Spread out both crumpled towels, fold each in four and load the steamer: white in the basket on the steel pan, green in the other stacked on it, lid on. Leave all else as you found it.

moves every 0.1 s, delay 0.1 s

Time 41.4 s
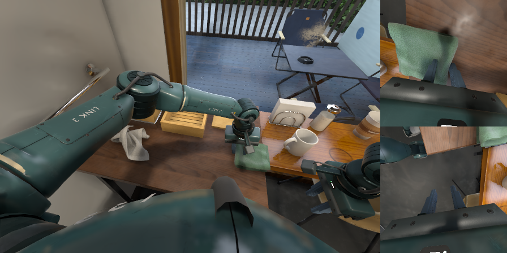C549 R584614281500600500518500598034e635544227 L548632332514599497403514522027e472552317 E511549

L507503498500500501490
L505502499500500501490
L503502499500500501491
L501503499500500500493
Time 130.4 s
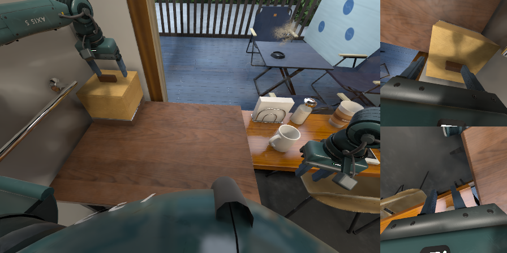C549 R585610297500600500404500529035e633548239 L430577380500598519400500501090e396523304 E511549

L542485477496494500500e512485506
L538489478497496500500e510489505
L529495483498498500500e508493504
L518499490
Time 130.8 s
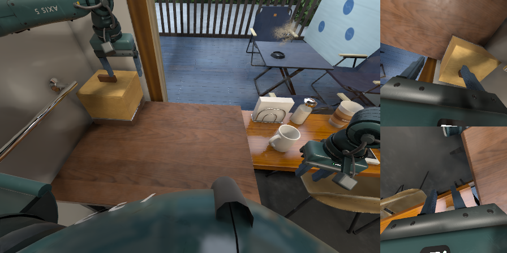C549 R585610297500600500404500529035e633548239 L444572373499599515400499495090e399519305 E511549

L508500496499499500500
hold
hold
hold
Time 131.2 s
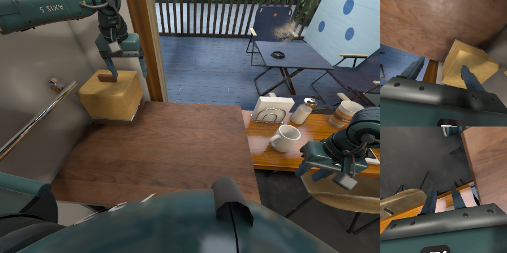C549 R585610297500600500404500529035e633548239 L447572371498599513400499494090e400518306 E511549

L500500500
hold
hold
hold
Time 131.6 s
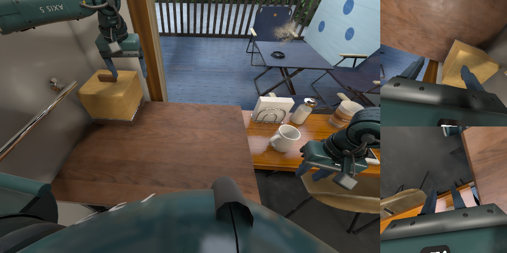C549 R585610297500600500404500529035e633548239 L447572371498599513400499494090e400518306 E511549

hold
hold
hold
hold
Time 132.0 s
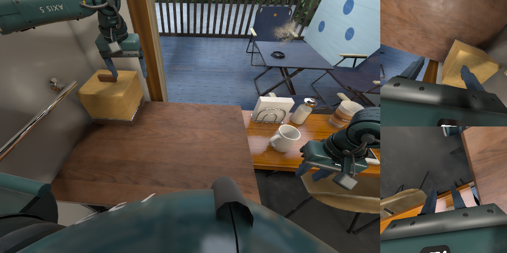C549 R585610297500600500404500529035e633548239 L447572371498599513400499494090e400518306 E511549

done
